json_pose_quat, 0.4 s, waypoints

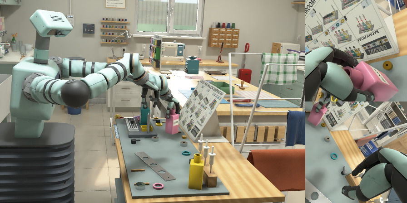R 499 -262 274, 0 0 -100, 94 34 0, 14, tips 13 21 104, 13 58 105, 5 36 62. L 672 63 137, 0 0 -100, -82 -58 0, 45, tips 13 -8 104, 20 -65 105, 5 -65 105. Base. Camera 268 -1630 631, 17 96 -24, 99 -16 5
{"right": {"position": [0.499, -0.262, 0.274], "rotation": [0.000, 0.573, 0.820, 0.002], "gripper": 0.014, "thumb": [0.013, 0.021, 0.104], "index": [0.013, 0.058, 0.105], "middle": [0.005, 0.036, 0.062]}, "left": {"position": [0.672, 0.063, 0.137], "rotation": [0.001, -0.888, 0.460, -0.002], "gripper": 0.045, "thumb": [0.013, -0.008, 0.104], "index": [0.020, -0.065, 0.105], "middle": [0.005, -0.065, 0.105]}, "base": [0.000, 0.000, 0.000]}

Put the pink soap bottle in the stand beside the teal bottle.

{"right": {"position": [0.499, -0.261, 0.275], "index": [0.013, 0.057, 0.105], "middle": [0.005, 0.037, 0.061]}, "left": {"position": [0.646, 0.113, 0.185], "rotation": [0.005, -0.758, 0.653, 0.002], "gripper": 0.030, "thumb": [0.014, -0.029, 0.101], "index": [0.019, -0.056, 0.103], "middle": [0.005, -0.053, 0.102]}}
